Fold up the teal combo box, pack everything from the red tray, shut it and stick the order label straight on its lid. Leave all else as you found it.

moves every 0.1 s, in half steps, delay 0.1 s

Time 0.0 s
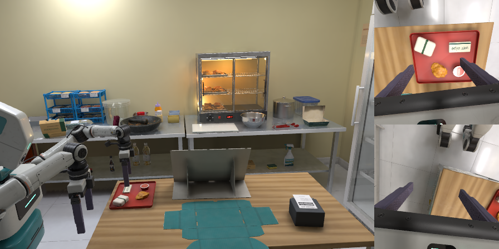C516 R401649458500600500487500599128e366596393 L415665564500600500487500599128e348608596

hold
R500496500 L500496500
R500488500e500488500 L500488500e500488500
R500478500e500476500 L500478500e500476500
R500468500e500466500 L500468500e500466500
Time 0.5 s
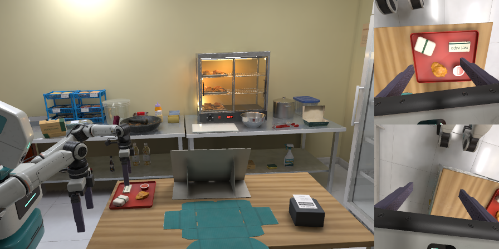C516 R401646458500600500487500599128e366593393 L415662564500600500487500599128e348606596

R500458500e500460500 L500458500e500460500
R500448500e499456502 L500448500e501454498
R500450500e499456502 L498450499e501456498
R500456500e500458500 L500456500e500458500
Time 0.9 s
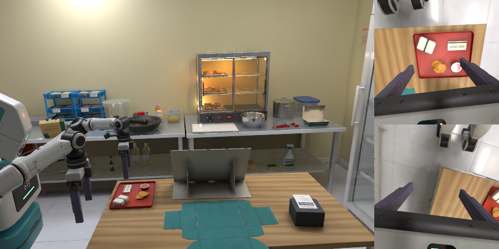C516 R401636458500600500487500599128e366584393 L415651564500600500487500599128e348596596

R500460500e500458500 L500460500e500458500
R500460500e500460500 L500460500e500460500
R500460500e500460500 L500458500e500460500
R500458500e500460500 L500458500e500458500
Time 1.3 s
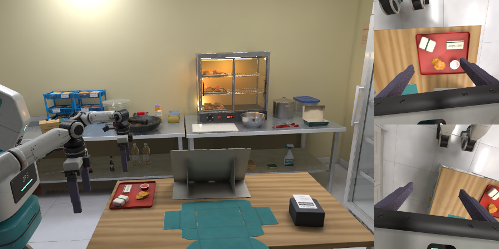C516 R401627458500600500487500599128e366574393 L415642564500600500487500599128e348587596

R500462500e500460500 L500462500e500460500
R500462500e500460500 L500462500e500462500
R500460500e500460500 L500460500e500460500
R500460500e500460500 L500460500e500460500
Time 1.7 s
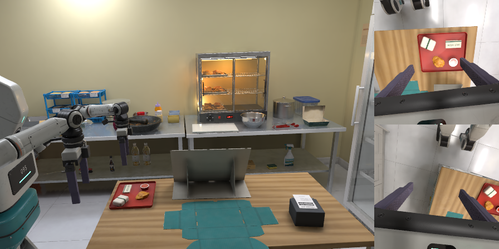C516 R401618458500600500487500599128e366566393 L415633564500600500487500599128e348578596

R500462500e500462500 L500462500e500460500
R500462500e500462500 L500462500e500462500
R500462500e500462500 L500462500e500462500
R500464500e500462500 L500464500e500462500
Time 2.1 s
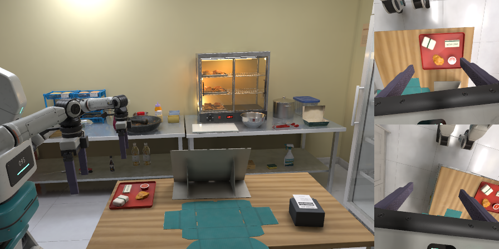C516 R401609458500600500487500599128e366557393 L415625564500600500487500599128e348570596

R500464500e500462500 L500464500e500462500
R500468500e501464498 L500468500e501464503
R500478500e501470496 L500478500e501470503
Re501484498
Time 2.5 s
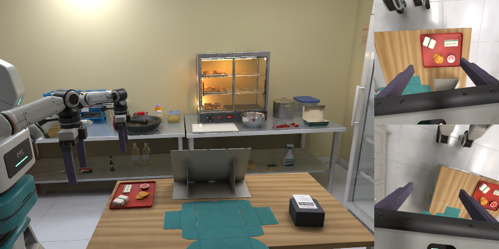C516 R401603458500600500487500599128e366549393 L415618564500600500487500599128e348562596

R500498500
hold
hold
hold
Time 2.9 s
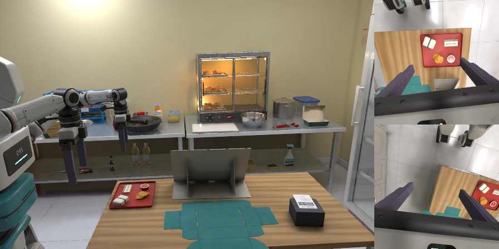C516 R401602458500600500487500599128e366549393 L415618564500600500487500599128e348562596

hold
L501498498
L503500493496498499500
L505504487493496497500
L506508479489494496500
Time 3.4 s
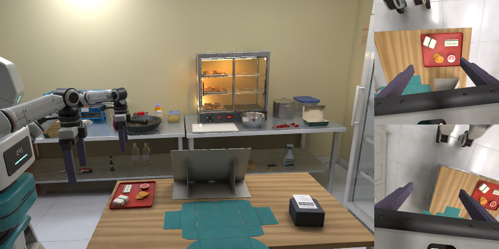C516 R401602458500600500487500599128e366549393 L416618563501600498486502599128e348562597

L510508469483492493500
L511506461480490492500
L512504453475486492500e492510514
L515502446471482493500e490510515
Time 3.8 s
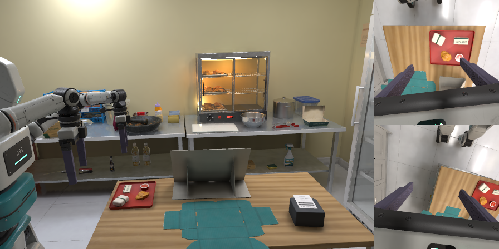C516 R401602458500600500487500599128e366549393 L418620556506599485480516597128e347565600

L515498439464480492500e488516519
L515492433460478493500e487522523
L514482430455474493500e483522526
L515470429450470496500e481524527
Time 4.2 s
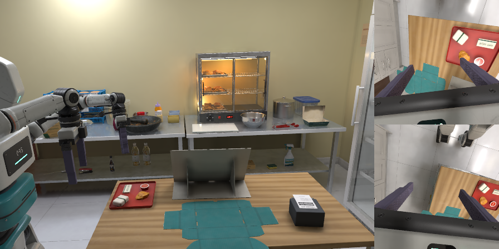C516 R401602458500600500487500599128e366549393 L421619542516591461466542584128e344569604

L515458429444468500500e479524526
L517446434441466503500e476528527
L517434440438462506500
R500500500 L517420451432460510500
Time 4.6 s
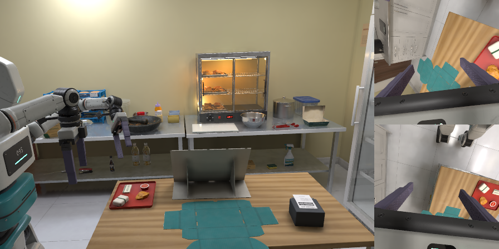C516 R401602458500600500487500599128e366549393 L425609527530568433448570549128e339574610

L518410466428458513500
L519404484424458518500
L521400502421460521500
L521398523420460524500
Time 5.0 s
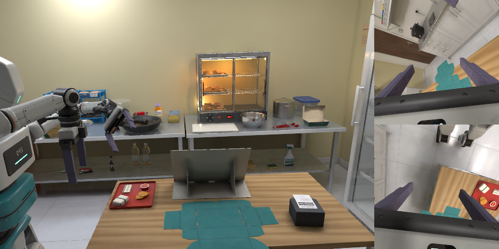C516 R401602458500600500487500599128e366549393 L429589521548531418433573488128e332581616

L519402544416460527500
L518410565414460528500
L516420586411460530500
L514436602408462531500
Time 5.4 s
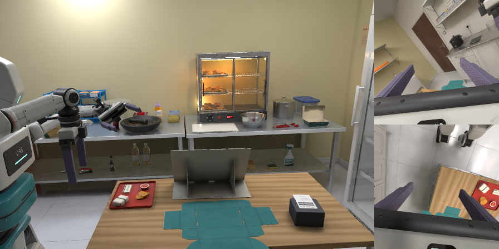C516 R401602458500600500487500599128e366549393 L433568532571493430434531431128e322587621

L513458604400468540500
L520482575393482555500e486504503
L528500532390496562500e510488497
L529512507390502562500e524486492
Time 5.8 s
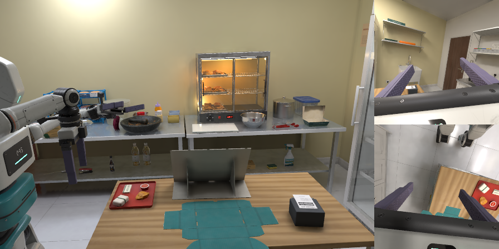C516 R401602458500600500487500599128e366549393 L437561551588479458453450427128e318588622

L525528501391500565500e525482491
L520540499393498564500e523480490
L511552494400494564500e518478492
L503566486405490566500e521478489
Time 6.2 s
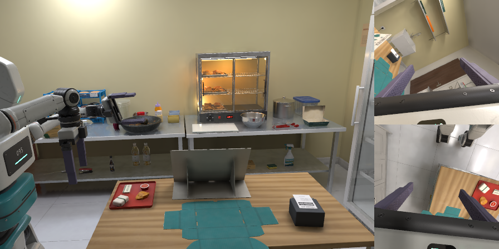C516 R401602458500600500487500599128e366549393 L442568551595495470493400494128e323584620

L495576481411486568500e521478489
L483580478416482566500e517478489
L471578476425478565500e515476489
L457574479435472561500e513478490
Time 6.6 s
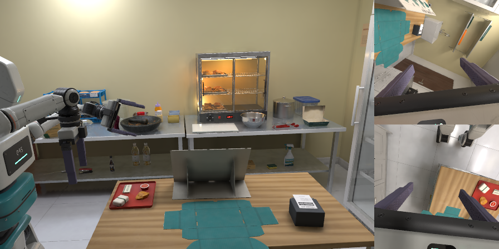C516 R401603458500600500487500599128e366549393 L439585547593525475535427558128e327580618

L445564487446468556500e508476490
L435556496456464552500
L428550502465464546500
L427546506472464543500
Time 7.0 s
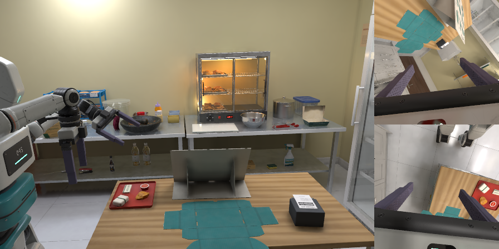C516 R401602458500600500487500599128e366549393 L426598544583553482537472589128e328576616

L425542509478464541500
L427536510484466537500
L429532511488468532500e498478493
L435526513492470527500
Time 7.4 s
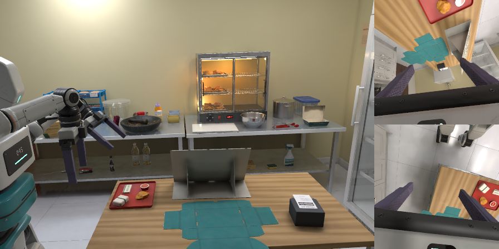C516 R401602458500600500487500599128e366549393 L410607546568573492516496599128e327572615

L440522515495472524500
L447518516496476520500
L454514514498480516500
L461510513499484513500
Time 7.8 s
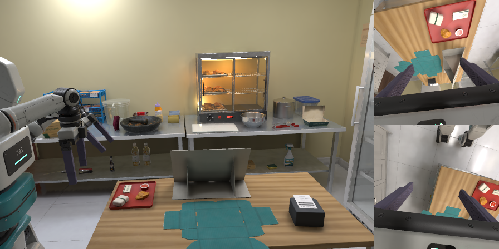C516 R401602458500600500487500599128e366549393 L397612549556583501496501600128e327570615

L470508510500486511500
L480504507502490507500
L488502504502494505500
hold
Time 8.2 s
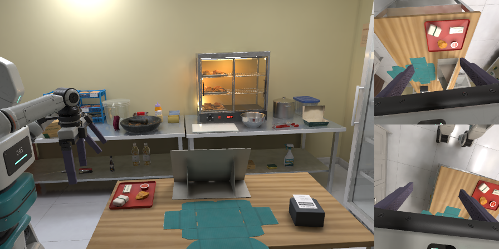C516 R401602458500600500487500599128e366549393 L391613551550586507487500599128e327569614

hold
hold
hold
R496502505502504501500
R491508512505508504500
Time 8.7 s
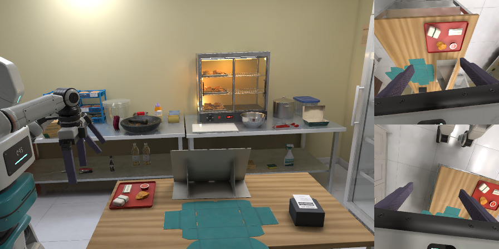C516 R401602458500600500487500599128e366549393 L391613551549587507486500599128e327569614

R486512518510510508500
R482514525513516510500
R477514532515520512500e498504493
R470516538517524517500e498502495
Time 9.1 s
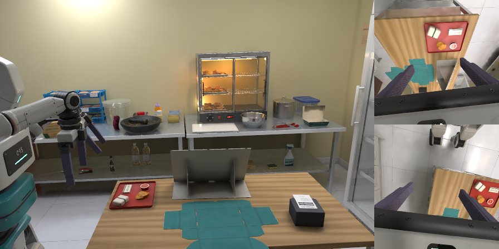C516 R397605462494600508497492600128e366550391 L391613551549587507486500599128e327569614

R465516544520530521500e499506491
R461514549520536525500e501510487
R455510553521542530500e503512488
R453506559522546537500e501514486
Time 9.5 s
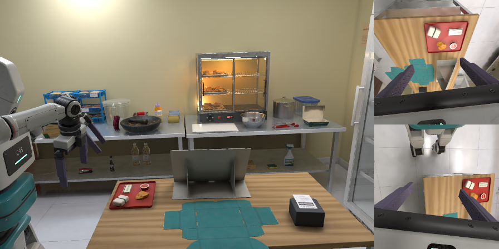C516 R389608473482595525524480595128e366552389 L391613551549587507486500599128e327569614

R452500563522550543500e501516486
R453494565520556549500e502518484
R454486568519560557500e500518483 L500500500
R460476568518564563500e499518480
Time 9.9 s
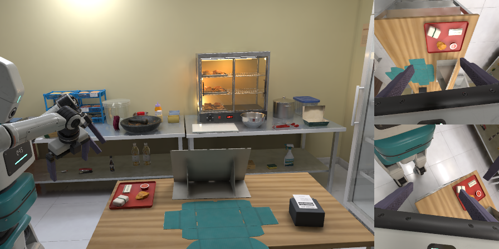C516 R379608487467581549566483573128e367555386 L391613551549587507486500599128e327569614

R470468566515568570500e499520480
R482460564512570580500e499522480
R497454563511572586500e499524480
R515450560511574592500e497522480
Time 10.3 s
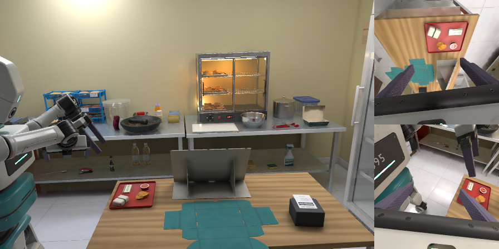C516 R373601501462554575592524529128e366559382 L391613551549587507486500599128e327569614

R538448551511574599500
R560446543512576606500
R582448532514578606500
R597456516515576605500
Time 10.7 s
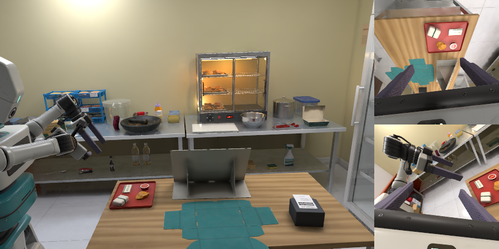C516 R383589512482524595553584488128e365563379 L391613551549587507486500599128e327569614

R605464500519574600500
R608472487520572592500
R606482471520568585500
R596490458521566579500
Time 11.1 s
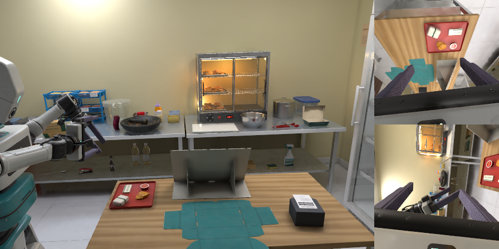C516 R406582511524513596475596493128e364565376 L391613551549587507486500599128e327569614

R585504447520564575500e495508491
R572516438520562570500e494502493
R557524432517560567500e495504491
R540538425516558564500
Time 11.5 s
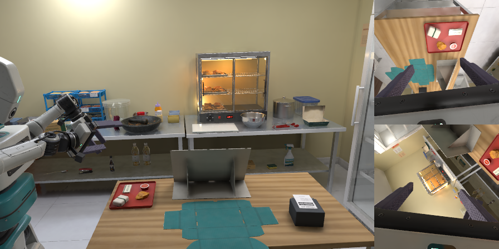C516 R423584499557523579432566530128e363567374 L391613551549587507486500599128e327569614

R524546423515556562500
R508548424512554558500e496502494
R493552424509552553500e498504495
R482554424506548550500e498506495
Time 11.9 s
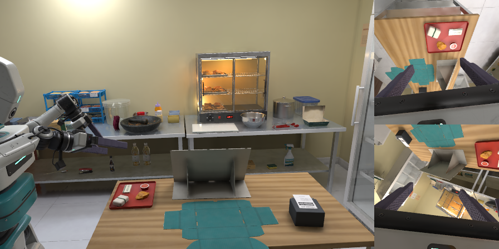C516 R427594483570546555430528565128e362568372 L391613551549587507486500599128e327569614

R475550428503546546500e499502497
R467546431501544541500e498498499
R461542435499540536500e497500497
R458536438498536533500e497500497
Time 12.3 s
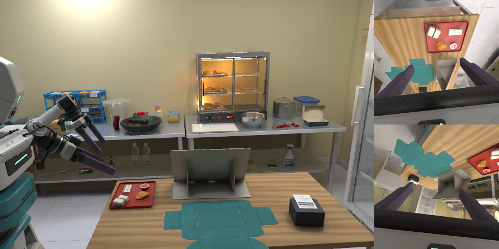C516 R421605467566567533451505587128e361569371 L391613551549587507486500599128e327569614

R458530443497532529500e496500499
R462524449495530524500e498498499
R464520456494526521500
R467516463495520517500
